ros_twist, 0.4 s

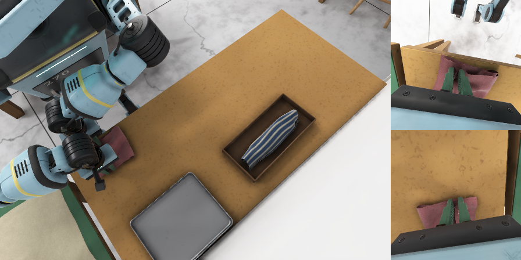R 461 -100 21, -3 -1 -100, -4 -100 1, 12. L 351 -90 22, 3 0 -100, 5 100 1, 12. Base. Camera 818 25 796, -33 22 -92, 64 77 -4

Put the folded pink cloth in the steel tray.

right_twist: {linear: {x: -0.002, y: -0.045, z: 0.003}, angular: {x: 0.00, y: 0.00, z: 0.00}}
right_gripper: {position: 0.018}
left_twist: {linear: {x: -0.002, y: -0.045, z: 0.002}, angular: {x: 0.00, y: 0.00, z: 0.00}}
left_gripper: {position: 0.018}
cmd_vel: {linear: {x: 0.000, y: 0.000}, angular: {z: 0.000}}
